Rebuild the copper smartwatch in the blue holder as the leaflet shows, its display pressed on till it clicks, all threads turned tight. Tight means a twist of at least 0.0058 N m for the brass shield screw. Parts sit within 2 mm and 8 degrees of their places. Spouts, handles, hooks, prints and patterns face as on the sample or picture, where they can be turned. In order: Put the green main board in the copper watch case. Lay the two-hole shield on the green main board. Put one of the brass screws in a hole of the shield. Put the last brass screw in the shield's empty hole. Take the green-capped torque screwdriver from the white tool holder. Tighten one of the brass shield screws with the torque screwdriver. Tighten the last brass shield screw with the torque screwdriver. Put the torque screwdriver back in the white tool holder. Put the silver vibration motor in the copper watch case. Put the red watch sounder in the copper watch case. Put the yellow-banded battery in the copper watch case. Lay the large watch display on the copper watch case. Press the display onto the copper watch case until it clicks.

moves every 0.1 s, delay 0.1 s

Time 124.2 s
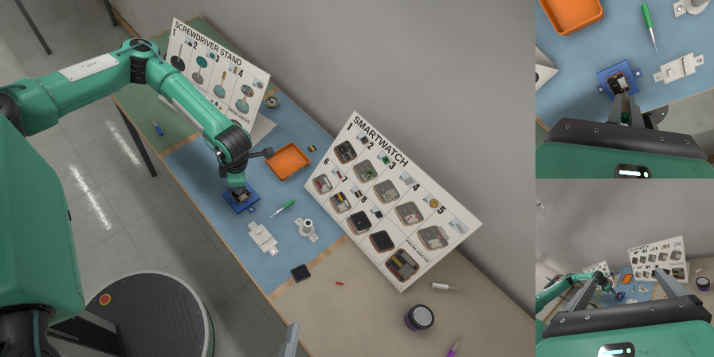C559 R520636265527521594587538467110e467708204 L477734382500600500517500402011e410672447

L499500500500441500500
L499499500500441500500e499511496
L499499500500440500500
L499499500500440500500
L499500500500443500500
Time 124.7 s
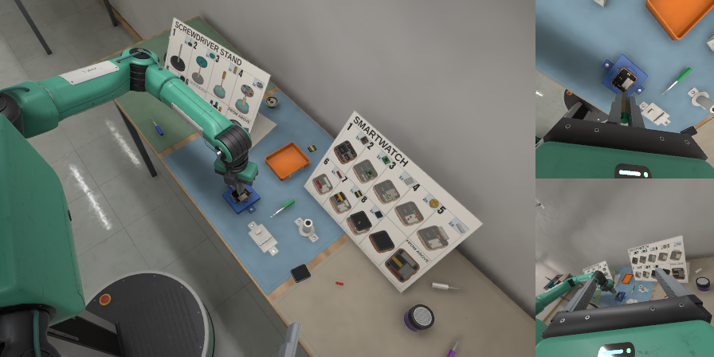C559 R520636265527521594587538467110e467708204 L477733383500600500596500471011e408679445

L499500501500453500500
L499499501500465500500
L498500501500481500500
L499501500500493500500
L499503500
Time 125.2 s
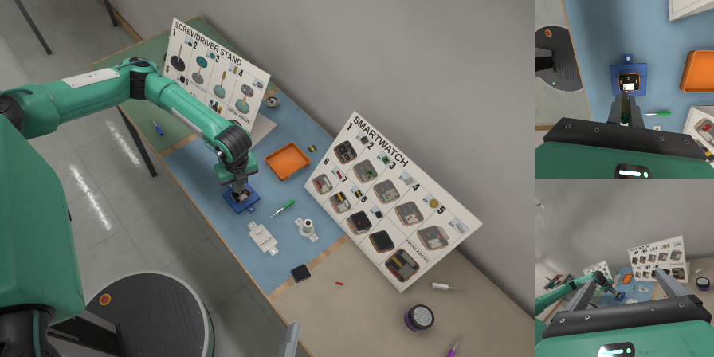C559 R520636265527521594587538467110e467708204 L477734383500600500590500543011e407684443

L499503500500502500500
L498503501500513500500e502495501
L498503501500526500500
L498503501500542500500
L499503501500555500500
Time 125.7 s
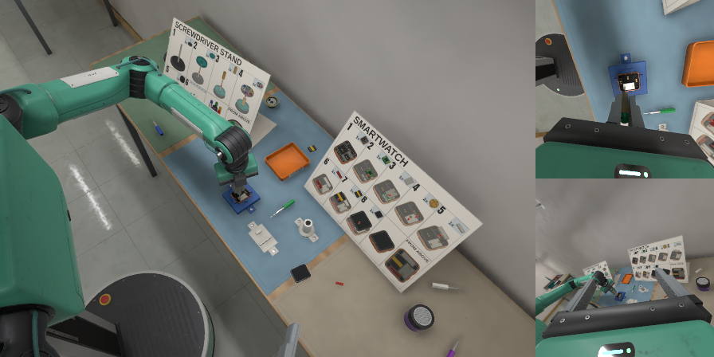C559 R520636265527521594587538467110e467708204 L477734382500600500596500527011e407683444

L499503501500561500500
L499503500500561500500
L498503500500561499500
L498503500500562499500e503486504
L499503500500563499500
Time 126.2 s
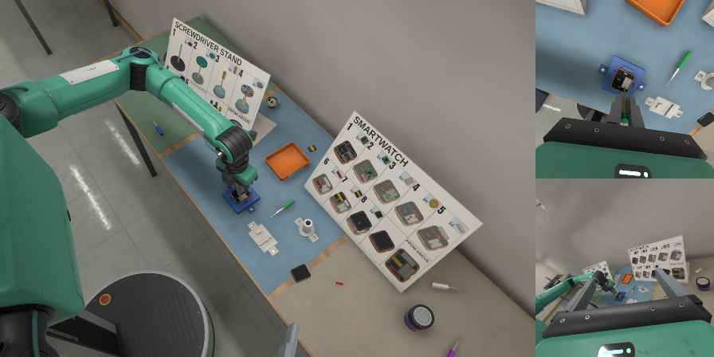C559 R520636265527521594587538467110e467708204 L477734383500600500572500431011e409677446

L499503500500562500500
L499503500500562500500
L499503500499562500500
L499503501499562500500
L498503500499562499500
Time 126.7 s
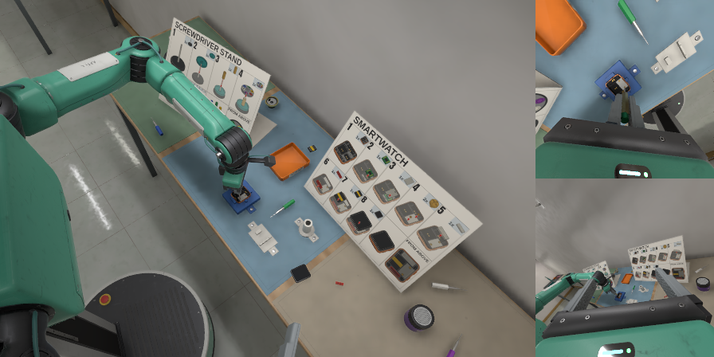C559 R520636265527521594587538467110e467708204 L477734383500600501468501405011e411670447

L498503500499562499500
L498503500500561500500e504488501
L499503500500562500500
L499503500500562501500
L498502500499562501500
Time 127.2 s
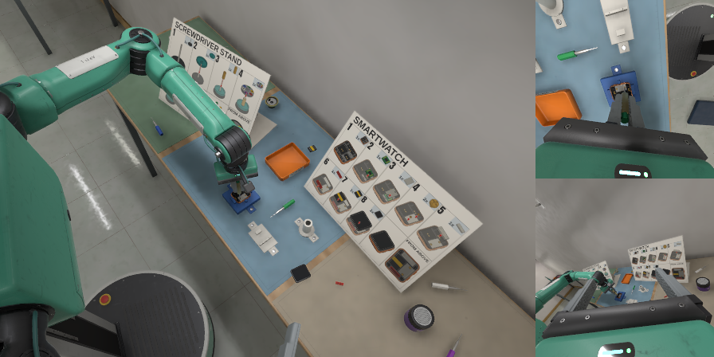C559 R520636265527521594587538467110e467708204 L477734383500600501401501486011e413664448

L498503500499562500500
L498503500499562500500
L498502500500562500500
L498502500500562500500
L498502500500562500500
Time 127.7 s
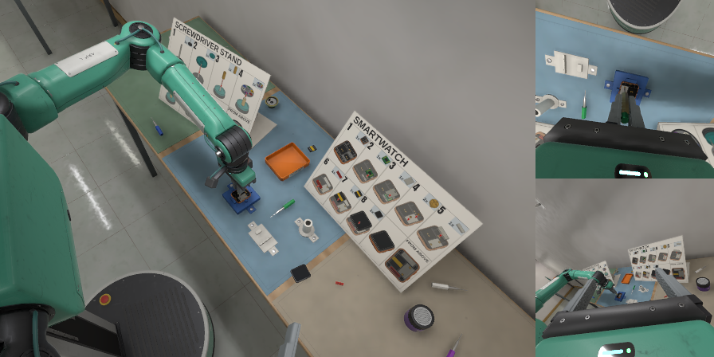C559 R520636265527521594587538467110e467708204 L477734383500600500444500583011e414659448

L498502500500562500500e505491498
L498502500500560500500
L498502500500550500500
L498502501500536500500
L498502501500521500500
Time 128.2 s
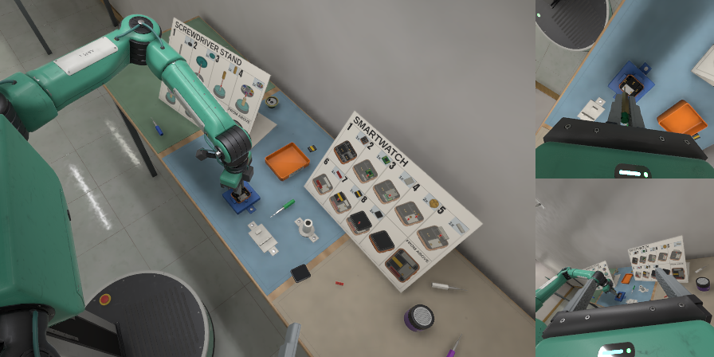C559 R520636265527521594587538467110e467708204 L477734383500600500543500590011e415655448

hold
hold
hold
L498500501
L498497501501498501500
L499497500501488501500
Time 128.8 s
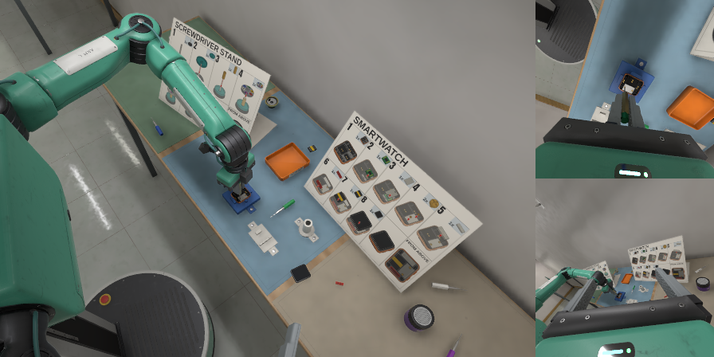C559 R520636265527521594587538467110e467708204 L477734383500600500558500581011e415655448

L499497500500475500500
L498498500500459500500
L498499501500446500500e499505500
L499500501500441499500
L499500501500439499500
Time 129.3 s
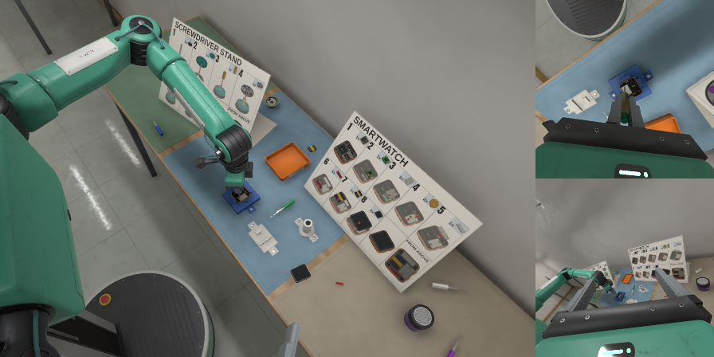C559 R520636265527521594587538467110e467708204 L477733383500600500495499600011e415656448

L498499500500439500500
L498499500499439500500
L498499500500440500500e498507500
L499499500500439500500
L499499500500439500500
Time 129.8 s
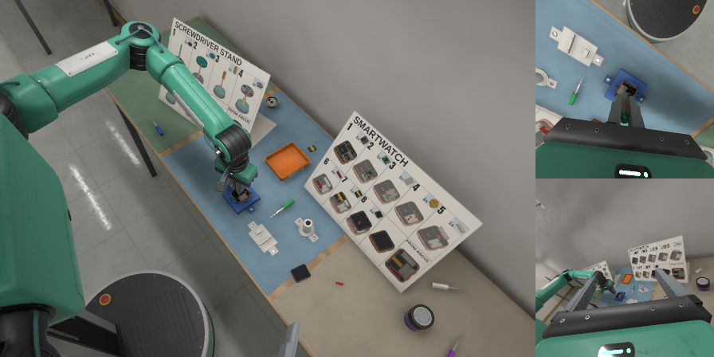C559 R520636265527521594587538467110e467708204 L477733383500600500408500540011e413660448

L499500500500439500500
L498499501500439500500
L498500500500438500500e498509499
L499500500500439499500
L499499500500440500500
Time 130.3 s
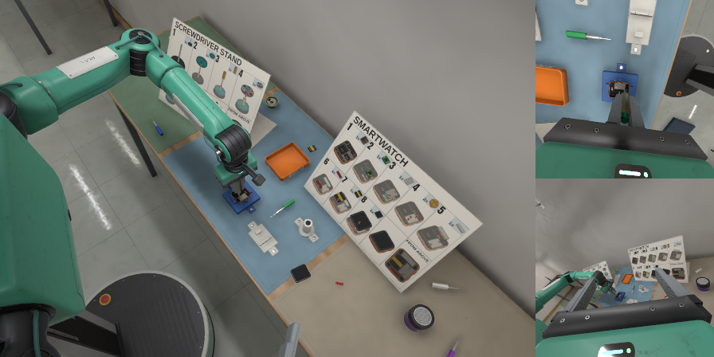C559 R520636265527521594587538467110e467708204 L477734383500600500424500435011e412665448

L498499500500439500500
L499499500500439500500
L499500500501440500500e500509497
L499499500500439500500
L499499500500439500500
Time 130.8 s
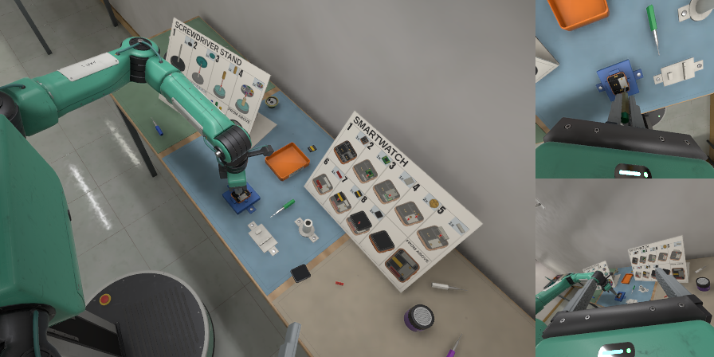C559 R520636265527521594587538467110e467708204 L477734382500600500524500403011e410671447

L499499501500439500500
L499500501500439500500
L499499500500439500500e499511496
L499499500500439500500
L499499500500441500500
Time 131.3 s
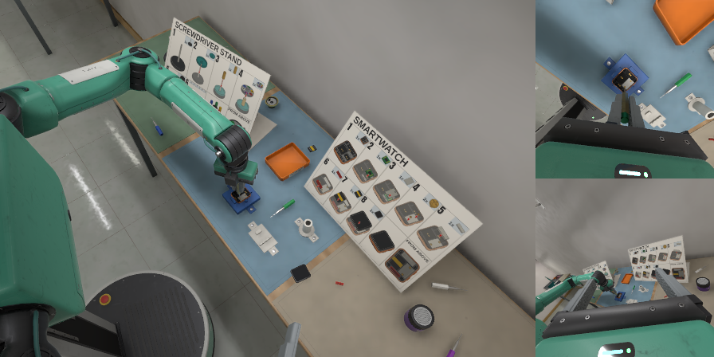C559 R520636265527521594587538467110e467708204 L477733383500600500598500480011e408677446

L499500500500452500500
L499500501500465500500
L499500501500481500500
L499501500
L498503500500499500500
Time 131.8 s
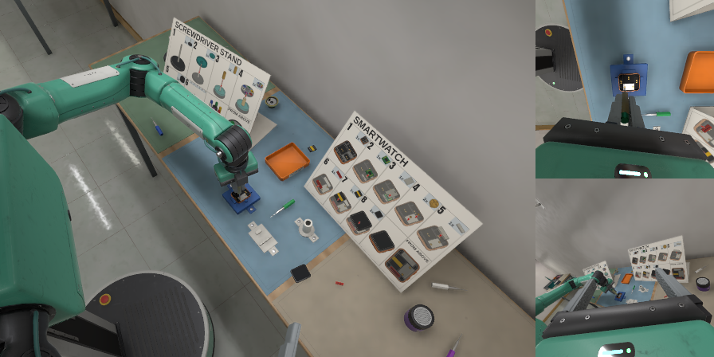C559 R520636265527521594587538467110e467708204 L477734383500600500590500543011e407682444

L498503500500502500500
L498502501500512500500
L499502501500526500500
L499502501500542500500e504488503
L499502501500554500500
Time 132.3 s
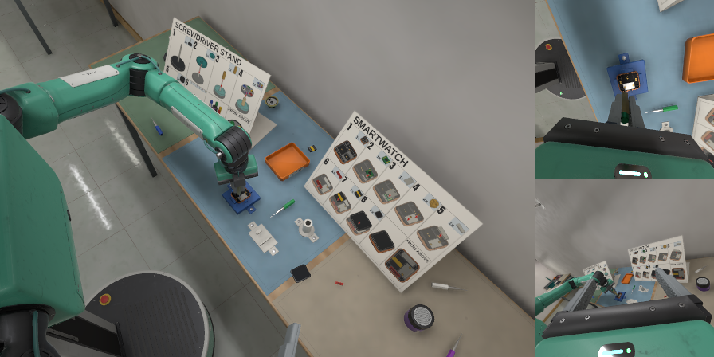C559 R520636265527521594587538467110e467708204 L477734382500600500598500519011e407682444

L498502500500561500500
L498502500500562500500
L498502500500562500500
L498502500500562500500
L498502500500562500500
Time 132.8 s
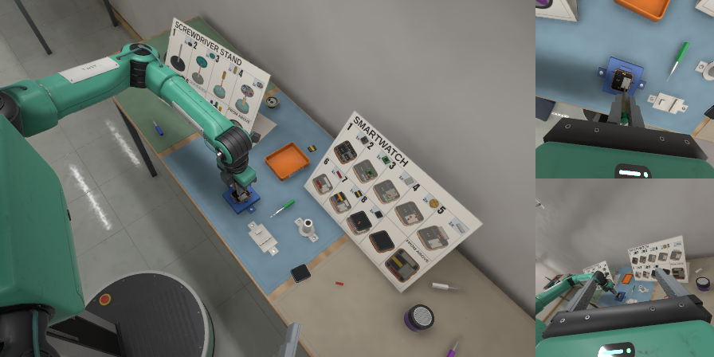C559 R520636265527521594587538467110e467708204 L477734382500600500563501422011e409675446

L498502501499562500500
L499502501499563500500e503487503
L499502500500562500500
L499502500500562500500
L499502500499562500500
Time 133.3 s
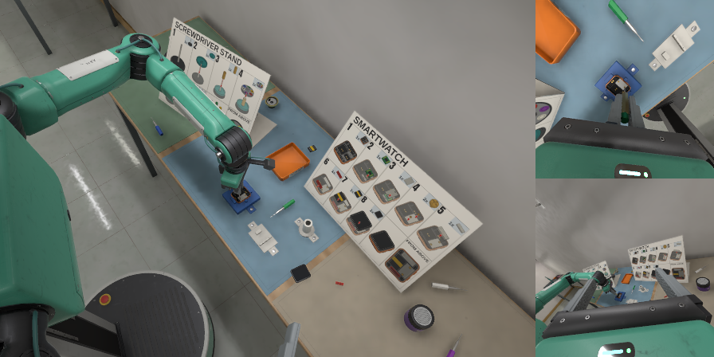C559 R520636265527521594587538467110e467708204 L477734383500600501458501409011e412668447

L498502500499562500500
L498502500499562499500
L498502500499563500500e503489501
L499502500499562500500
L499502500500562500500
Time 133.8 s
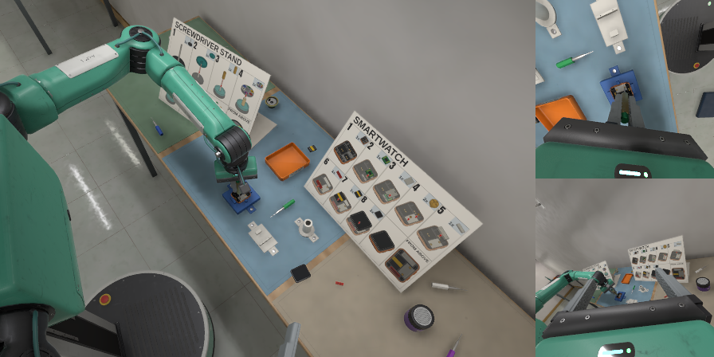C559 R520636265527521594587538467110e467708204 L477734383500600500400500498011e413663448

L498502500500561500500
L498502500500562500500
L498502500500562500500
L498502500500562501500
L498502500500563501500
